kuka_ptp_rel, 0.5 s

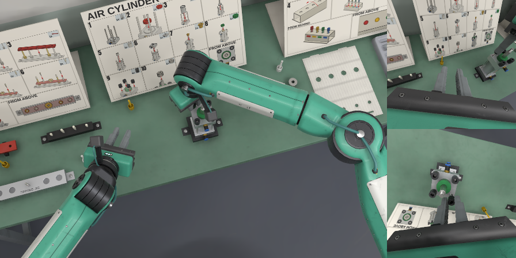R joints 96 0 -99 52 -79 86 -149, 721 48 162, 0 0 -100, -35 94 0, 14. L joints 86 62 -91 111 -123 36 35, 684 245 190, 72 -40 -57, -49 -87 -1, 19. Torso joints 592. Camera 291 169 1373, 29 -8 -95, -28 -96 0

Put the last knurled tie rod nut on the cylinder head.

R: PTP_REL {A1 0.00, A2 0.39, A3 -0.03, A4 0.54, A5 -0.03, A6 -0.08, A7 0.15}
R: GRIP(0.5)
